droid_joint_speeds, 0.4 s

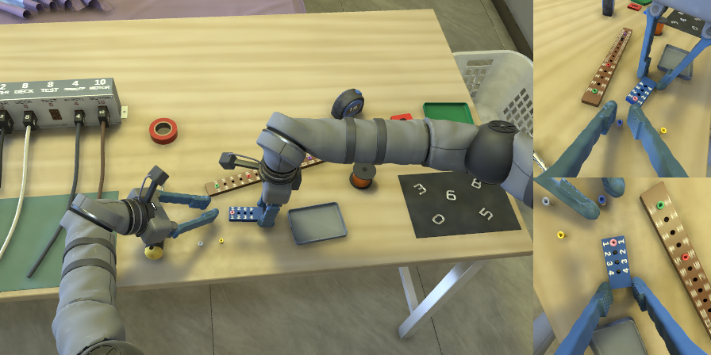R joints 66 6 -78 66 -146 100 148, 588 37 16, 4 7 -100, 86 -50 0, 28. L joints 70 31 -98 47 -49 74 -124, 645 144 33, 0 -82 -57, -100 0 0, 16. Camera 175 340 942, 44 -31 -84, -52 -86 5

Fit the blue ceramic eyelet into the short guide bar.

[0.00, 0.00, 0.00, 0.00, 0.00, 0.00, 0.00, 0.84, -0.03, -0.03, 0.01, -0.06, 0.00, 0.02, -0.04, 0.87]
